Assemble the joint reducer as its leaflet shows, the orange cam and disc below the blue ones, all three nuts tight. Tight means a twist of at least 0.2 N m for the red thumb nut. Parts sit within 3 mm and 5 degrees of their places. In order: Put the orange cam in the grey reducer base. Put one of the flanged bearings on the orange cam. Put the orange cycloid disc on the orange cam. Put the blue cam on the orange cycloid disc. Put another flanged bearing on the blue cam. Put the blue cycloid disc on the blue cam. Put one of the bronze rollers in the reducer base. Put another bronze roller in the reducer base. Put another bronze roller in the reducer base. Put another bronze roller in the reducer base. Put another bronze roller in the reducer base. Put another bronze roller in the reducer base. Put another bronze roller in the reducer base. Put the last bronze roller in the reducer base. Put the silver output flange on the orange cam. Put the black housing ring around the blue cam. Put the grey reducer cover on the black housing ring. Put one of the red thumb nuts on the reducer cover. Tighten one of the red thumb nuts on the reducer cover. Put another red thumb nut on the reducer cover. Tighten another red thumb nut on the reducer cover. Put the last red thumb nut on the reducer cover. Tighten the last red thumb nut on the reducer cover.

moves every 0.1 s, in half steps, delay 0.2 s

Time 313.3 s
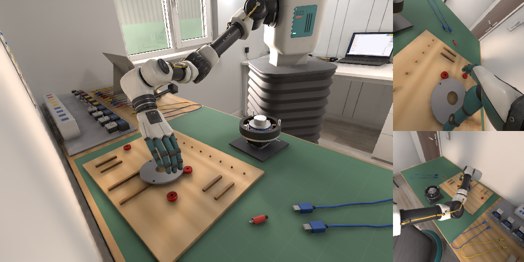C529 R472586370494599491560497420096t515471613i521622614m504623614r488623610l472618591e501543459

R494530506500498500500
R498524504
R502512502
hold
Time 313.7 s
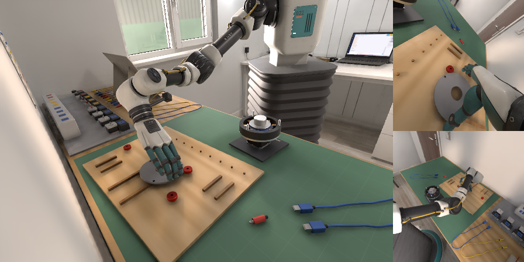C529 R470594370495599491564497423096t515471613i521622614m504623614r488623610l472618591e503542455

hold
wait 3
R502498504
R502504504
R502506502
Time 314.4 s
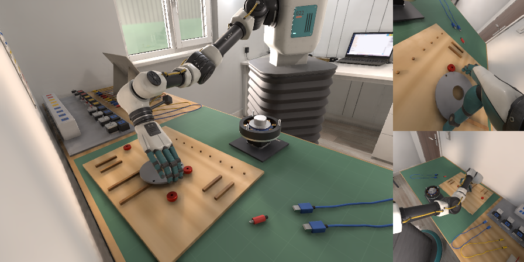C529 R470594370494599491564497423096t515471613i521622614m504623614r488623610l472618591e503543454

R504506502
hold
hold
hold
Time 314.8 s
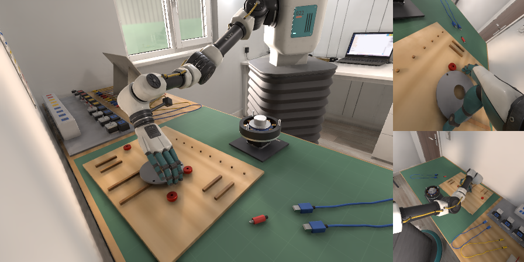C529 R470596370495599491564497423096t515471613i521622614m504623614r488623610l472618591e504543454

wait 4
R504496504
hold
hold
hold
Rt500503502i500494504m500496504r500496503l500495505
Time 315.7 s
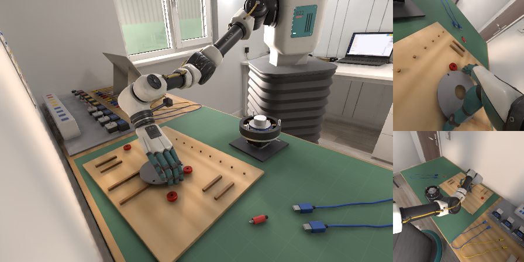C529 R470596370495599491564497423096t515471613i521622614m504623614r488623611l472618591e504543454

hold
Ri500494504m500495504r500496503l500495505
Rt500502502i500495504m500494504r500496503l500495504
Rt500503502i501500500m500494503r500496503l500495503
Rt500504502i500500499m500494503r500496503l500496503
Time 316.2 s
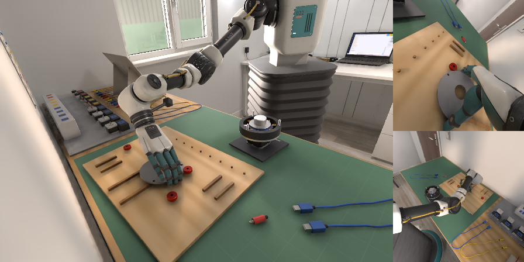C529 R470596370494599491564497423096t515474615i521617618m504618619r488618614l472612597e504543454

Rt500505503m500499501r500496503l500493504
Rt500504502i500493504m500497501r500493505l500498502
Rt500509503i500490505m500494501
Rt500514505i500487506m500492502r500496501
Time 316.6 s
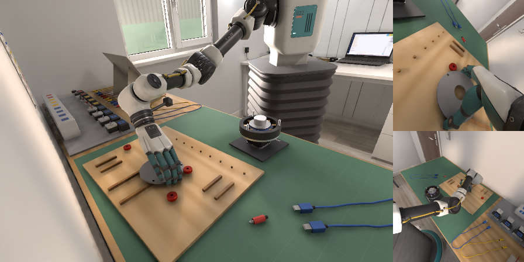C529 R470596371494599491564497423096t515477617i521615619m504616621r488613619l472605602e504543454

Ri499489504m501493501r500494502
R504500502t499513504
Rt498513504r500497501
Rr501496501
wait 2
R504496502
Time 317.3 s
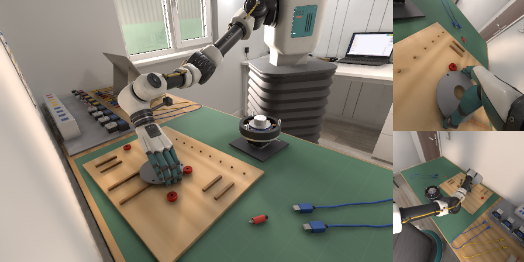C529 R470595371494599492564497423096t516478618i521614619m504615620r488612619l472606601e504543454

R504492502
R502486502t497512504m500492502r501496501
R502480502
R500476502
R500472504
R502468504
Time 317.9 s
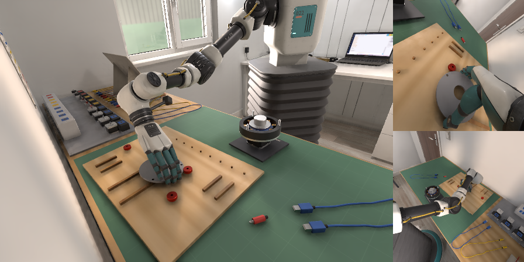C529 R470593370495599491564497423096t515478618i521614620m504615621r488612619l472606601e503542455

R502468504
R504470504
R504472502
R504480502
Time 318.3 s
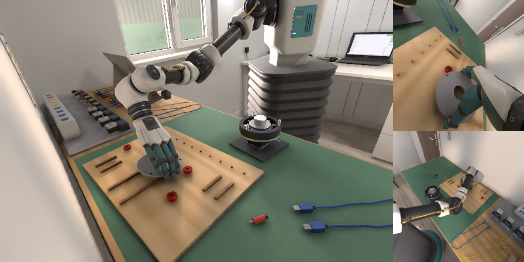C529 R470589371494599491564497423096t515478618i521614620m503615621r488612619l472606601e502541456

R504488502
hold
hold
R506482504500502500500
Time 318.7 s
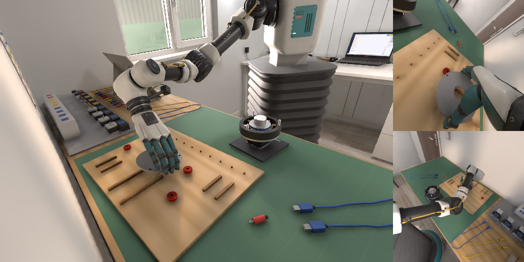C529 R470586370495599491564497423096t515478618i521614620m503615621r488612619l472606601e501541456

R510470506500506500500t497512503i499491503m501492502r501497501
R520464510500508500500
R532466513500510498500
R544464515500514496500
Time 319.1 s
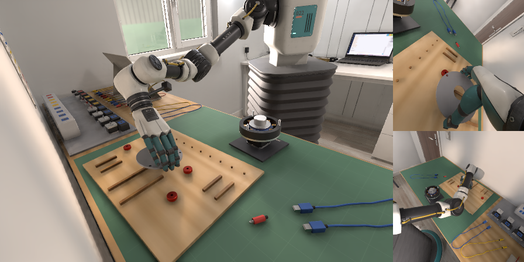C529 R472581371494599492560497420096t515479618i521615619m504616621r488613619l472606601e499541460

R554464517502516496500t496510503m501490502r501495501
R566466522502516496500
R573468524500518496500
R575470526500518496500t497510503r502497501
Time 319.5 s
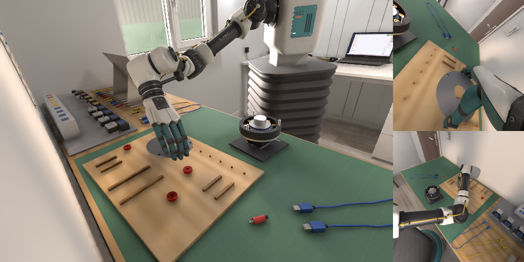C529 R482576374496600493552496415096t515478618i521614619m504615621r488613618l472606601e494540472

R577472526502518496500
R579476526502520494500
R579480524502520494500
R581482524502518496500
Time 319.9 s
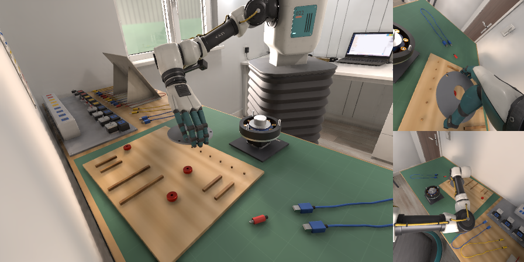C529 R497571379497600494540496408096t514478618i522614619m504615621r489613618l472606601e488533483

R581482524500518496500
R581484526500520494500t498509503r500496501
R581488524502520494500
R581492524502518496500
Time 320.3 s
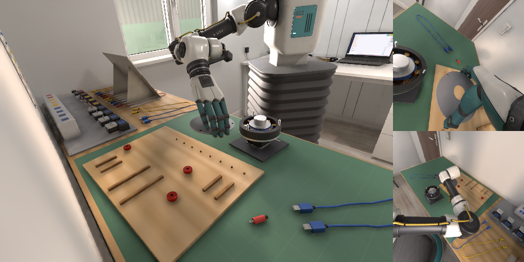C529 R514568385500600495527495404096t514478618i522614619m504615621r489613618l472606601e486528488

R579494522502518496500
R572494520502516496500
R568496518502516496500
R560500515502514498500t499509502i498492503m500490502r501497501
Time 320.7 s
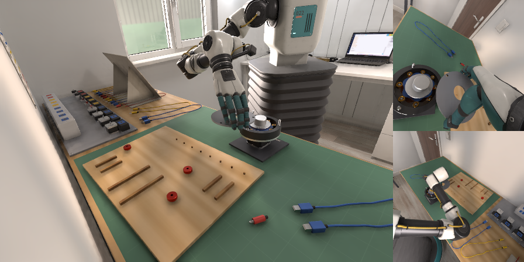C529 R531567390503600496513496401096t514478618i522614619m504615621r488612618l472606601e499551485

R554500515502512498500
R548500515502510498500
R542498513502508500500
R536500509502506500500
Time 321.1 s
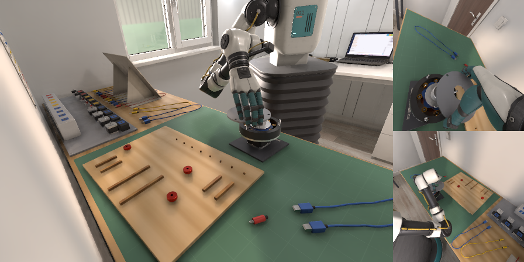C529 R541568393505600496504496400096t516478618i521615619m504615621r488613618l472606601e522571479

R530498507502504500500
R518498504
hold
hold
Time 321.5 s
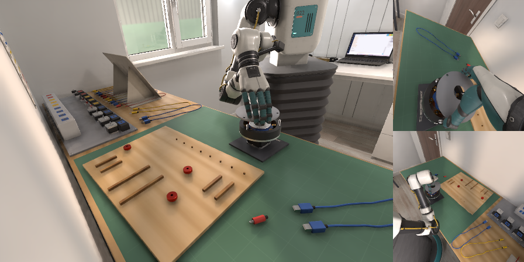C529 R545568394505600497501497400096t516478618i521615619m504615621r488613618l472606601e538578474

hold
Rt497508502
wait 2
R504498500
hold
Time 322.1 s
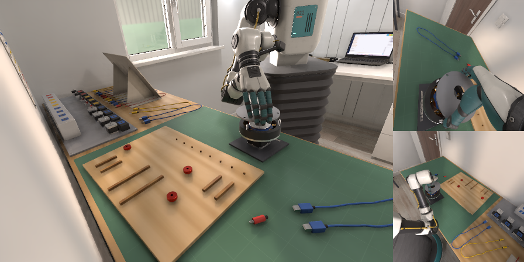C529 R545568394504600497501497400096t516478618i521615619m504615621r488613618l472606601e539578474

hold
R504496500
Rt496508502i499492503r501496501
hold
hold
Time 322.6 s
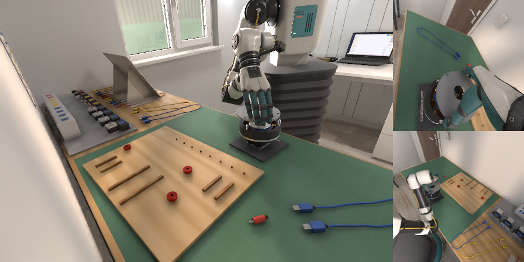C529 R545568394505600497501497400096t516479618i521615619m504615621r488613618l472606601e539578474

hold
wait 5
R512504510498502500500
R522512519
R520516516
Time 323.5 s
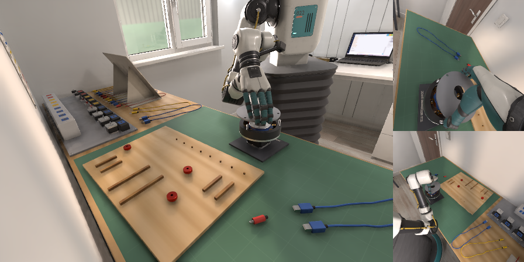C529 R545568394504600497501497400096t515479618i521615619m504615621r488613618l472606601e541579475

R514516510
R506510504
hold
hold
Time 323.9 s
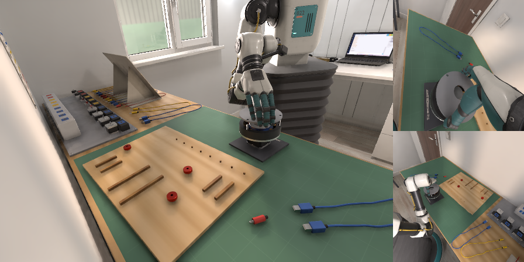C529 R548572397505600496500496400096t515479618i521615619m504615621r488613618l472606601e547581478

hold
hold
hold
R502500500
R502502500i500493503r501495502
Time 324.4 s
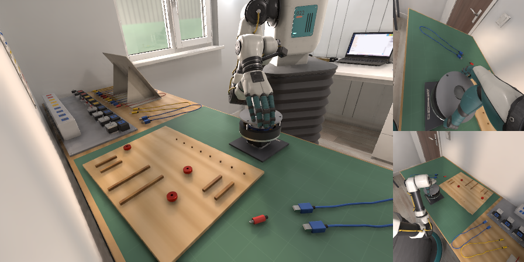C529 R548572397505600497501496400096t515479618i521615619m504615621r488613618l472606601e547581478

R502502500
R504502500
R504502500
R504502502
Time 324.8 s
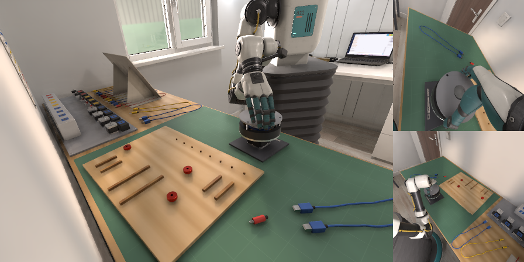C529 R548574397505600496501496400096t515479618i522615619m504615621r488613618l472606601e548581479

R502502502
R502504500
R502506500
R504506500r501494502
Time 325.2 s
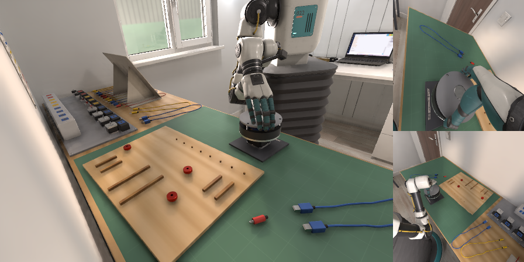C529 R548575397505600497501497400096t515479618i522615619m504615621r488613618l472606601e548582480

R504508502
R502506502
R502506500
R502504500
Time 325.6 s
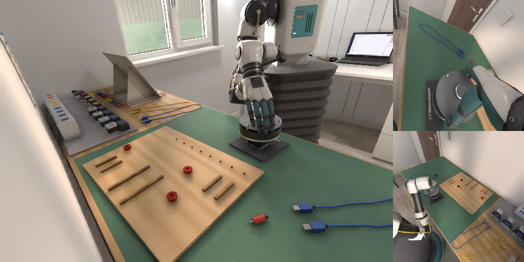C529 R548577397505600497500497400096t515479618i522615619m504615621r488612619l472606601e548582482

Ri499494503
hold
R504498502
hold
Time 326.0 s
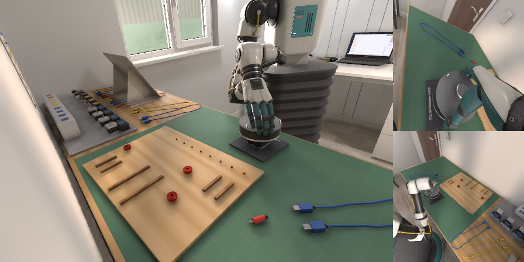C529 R548578397505600496501496400096t515479618i521615620m504615621r488612618l472606601e548582483

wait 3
R502498500
R502500500t500504502i499496501m501494502r501496501
Rt500501500i500499500m500499500r500499500
Rt500498500i500502499m500502499r500502499l500502499
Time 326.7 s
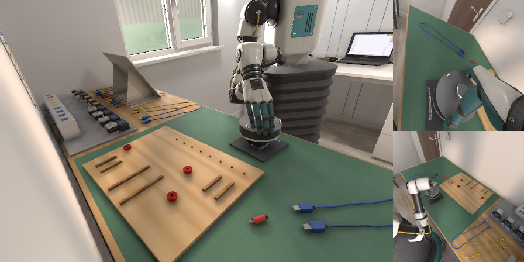C529 R548578397505600496501496400096t515478618i521615619m504616621r488613618l472606601e548582483

Rt504496498i500504498m500504497r500504497l500504497
Rt502492495i500509492m500508493r500508494l500512490
Rt499489489i500511490m500510491r500513490l499515487
Rt495494494i500507493m500507494r500509493
Rt497498498i500503498r500506496
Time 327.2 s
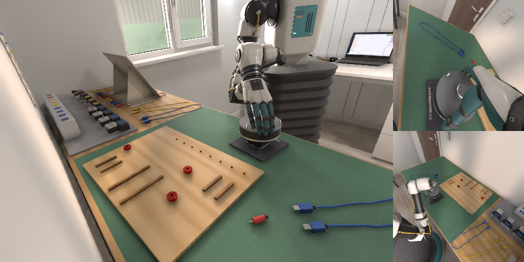C529 R548578397505600497501497400096t518472614i521622615m504622616r488619614l472612596e548582483

R504486500
R504466500502500502500i500499501
R504446500504500506500
R504432500504500508500
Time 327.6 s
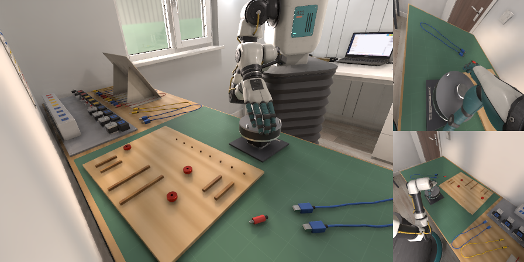C529 R548577397505600497501497400096t515467611i521627610m504627611r488627608l471621588e549582480

R504440500504500506500
R504466500
R502488500502500502500
hold
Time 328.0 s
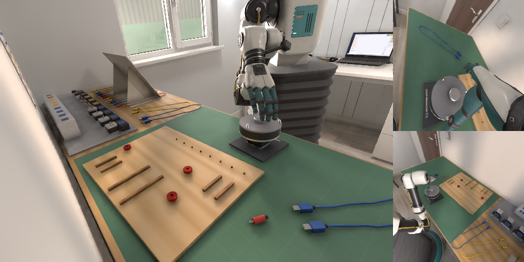C529 R548566397500600499501499400096t515467611i521626611m504627611r488627608l471621588e553580468

hold
hold
Rt501502501i499498502m500494502r500499500
Rt501507506i497492507m500469506r500481507l500496504
Rt501513510i495485511m501432490r500440502l502464518
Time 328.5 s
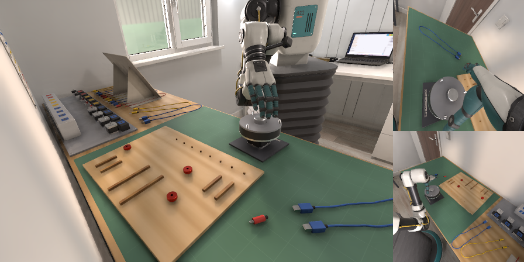C529 R548565397500600500501500400096t515467611i521626611m504626612r488627608l471621588e554580468

Rt500517510i495483510m502428466r501422476l506429504
Rt500514507i497486507m502451459r502437452l508426472
Rr502471458l506456454
Rm501496490l502487468
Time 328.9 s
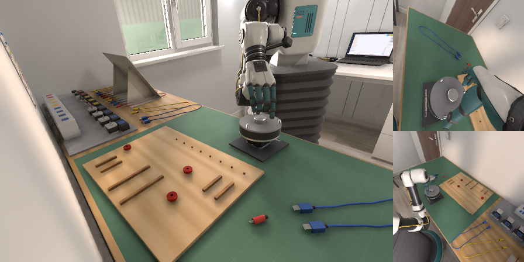C529 R548565397500600500501500400085t516482621i516610622m505552593r488555600l474565603e554580468

Rm501499497
R500498500t499505501i499496501r500500497l500500496
R484496492500498500500t499512502i499489502m500500499r500500498
R464496481500494500500t500512501i500489501
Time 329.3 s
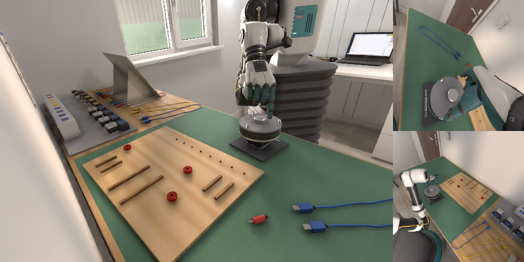C529 R548565397500600500501500400072t516487623i516605624m506544575r490540568l478538562e553580468

R447496475500492500500t500513500i500487500
R439498473500490500500t500510500i500489500
R433498468500490500500t500512500i500488500
R425500462498488498500t500514500i500488500
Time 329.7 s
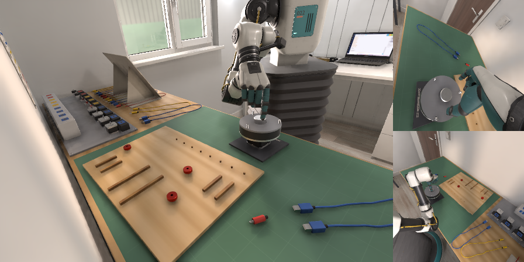C529 R540565393499600500505500400049t515503624i515590625m506544574r490540566l478539560e526572472

R417502456498486498500i500489500
R407510452498484500500t500508500i500495500
R401518450498484500500t500502500i500496500
R401524450498484500500t500502500
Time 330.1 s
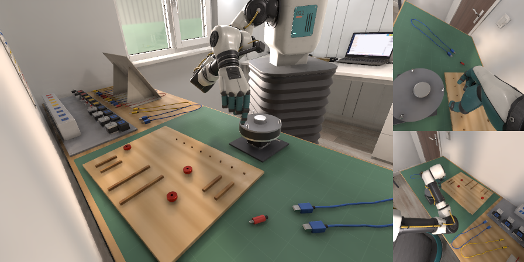C529 R521567384500600501516501401027t515518624i515575626m506544574r490540566l478539560e501553478

R405530452498486500500t500500499i500497500
R415532456498486500500t501507499i501491499m500500498r500500499l501501498
R425530462498488500500t500504499i500496499m500500499r500501500l501500500
R437528468498488500500t500500501i500502500m500500501
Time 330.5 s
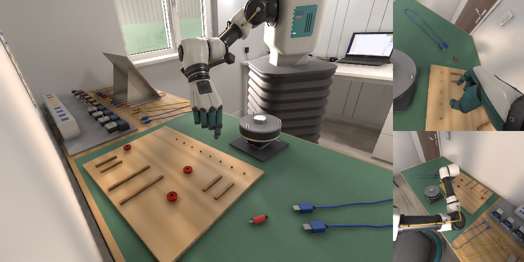C529 R503572375500600500525500403024t515519624i515573625m506544574r490540566l478539560e499549473

R449524475498490502500m500500501r500500501l500500501
R460518481498492502500m500500501
R470510485t500499500
R486504494500498502500
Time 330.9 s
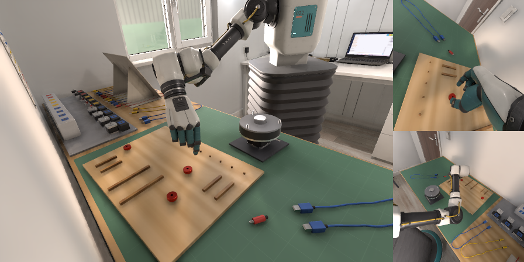C529 R491578368500600500533500405023t515521625i515573625m506544574r490540566l479539560e502549464

hold
R502496502
hold
hold
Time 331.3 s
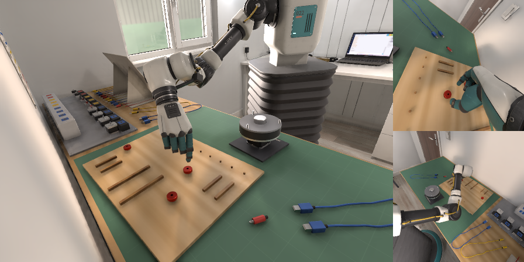C529 R487580367500600500534500406024t515520625i515573625m506544574r490540566l478539560e503549462

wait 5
R500494504
hold
hold
hold
hold
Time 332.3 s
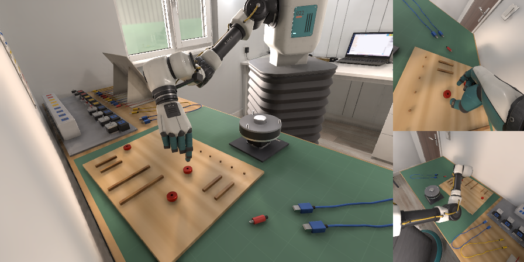C529 R487580367500600500534500406024t515520625i515573625m506544574r490540566l478539560e503548462

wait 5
R502516502
R504536502
R504544502
R504538500
R504530500
